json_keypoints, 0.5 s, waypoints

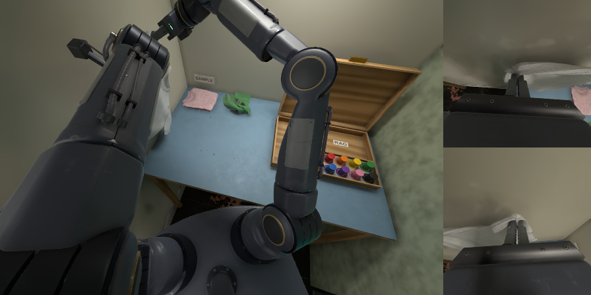R 657 30 457, 43 74 -52, 86 -50 0, 4. L 422 170 393, 35 60 -72, 87 -50 0, 3. Base. Head -15 57. Camera 40 -19 706, 52 -14 -84, -26 -97 0
{"right": {"points": [605.1, -59.0, 518.5, 646.4, 36.0, 456.7, 666.8, 24.1, 456.7]}, "left": {"points": [380.4, 98.5, 480.2, 432.1, 164.2, 393.3, 412.2, 175.7, 393.2]}, "base": [0.0, 0.0, 0.000], "head": [-0.261, 0.995]}

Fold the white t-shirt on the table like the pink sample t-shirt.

{"right": {"points": [605.0, -59.0, 529.3, 647.9, 36.0, 469.0, 666.1, 25.4, 468.9]}, "left": {"points": [380.4, 98.4, 490.8, 432.2, 166.0, 405.5, 413.4, 177.0, 405.6]}, "head": [-0.259, 0.995]}
